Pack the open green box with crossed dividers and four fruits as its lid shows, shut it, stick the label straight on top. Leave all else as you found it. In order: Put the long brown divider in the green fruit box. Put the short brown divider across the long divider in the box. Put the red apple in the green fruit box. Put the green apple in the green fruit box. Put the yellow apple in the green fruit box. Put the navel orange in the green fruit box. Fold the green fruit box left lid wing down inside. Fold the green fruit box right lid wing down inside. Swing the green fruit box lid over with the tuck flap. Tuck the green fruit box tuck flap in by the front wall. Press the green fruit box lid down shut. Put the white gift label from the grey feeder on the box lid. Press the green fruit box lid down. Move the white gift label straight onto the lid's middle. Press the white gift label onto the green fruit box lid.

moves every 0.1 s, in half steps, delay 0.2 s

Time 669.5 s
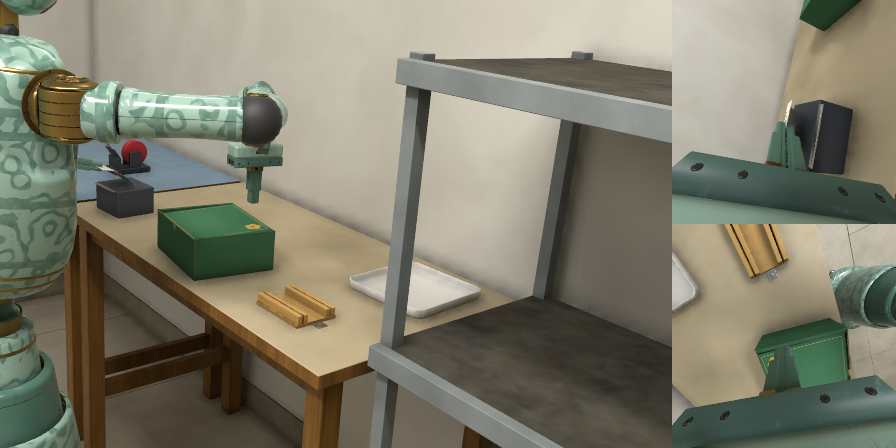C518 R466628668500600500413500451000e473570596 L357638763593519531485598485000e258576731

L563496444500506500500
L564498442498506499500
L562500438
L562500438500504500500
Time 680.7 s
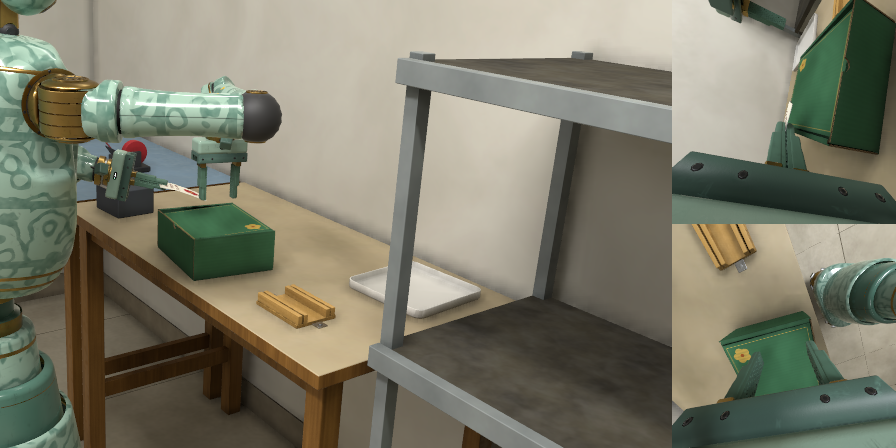C518 R447627668500600500413500451060e472569600 L411634707598519510482598489000e309594746

R523500526500500500469 L530498477502490501500
R532500534 L542500468502486501500e567532483
R536500539500500500481 L547500464503484502500
R536500542 L551498462503484502500
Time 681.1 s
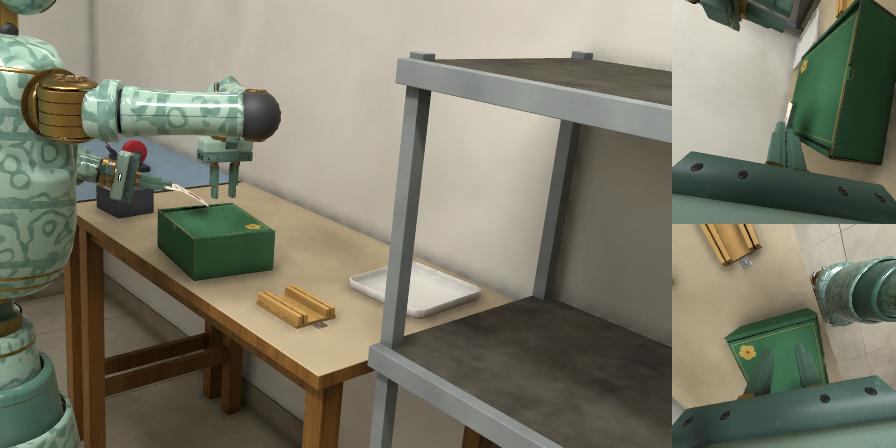C518 R451627671500600500413500451029e472569602 L415634704597519515482598489000e314597745

R535500544500500500490 L551500462502484501500
R531498536 L549500461502484501500e571542454
R523498526501500498500 L546498461503484502500
R513500514 L540498467503486502500
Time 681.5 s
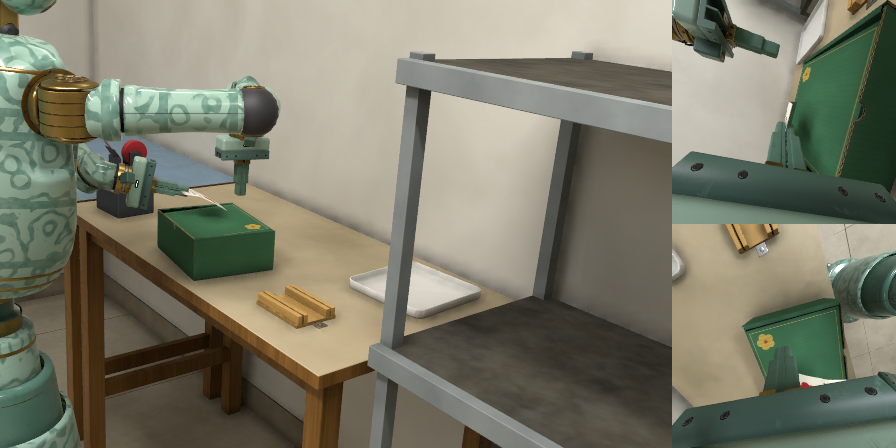C518 R459627681499600499413499451000e470568609 L426634696594520526482598489000e330606738

R502500504 L530498474502490501500
L515498486
hold
hold
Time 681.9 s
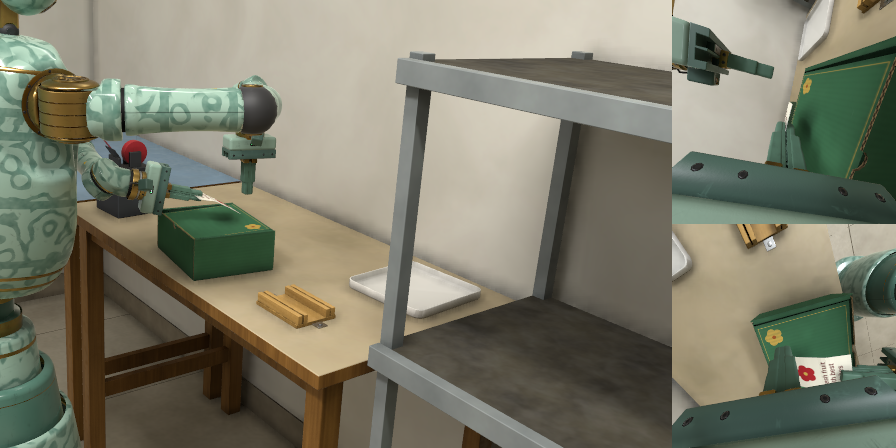C518 R461627683500600500413500451000e469568612 L435634689591521535482598489000e342613728

hold
hold
R491506513 L500512500
R480516530 L498524499
R467528550 L497530501500502500500
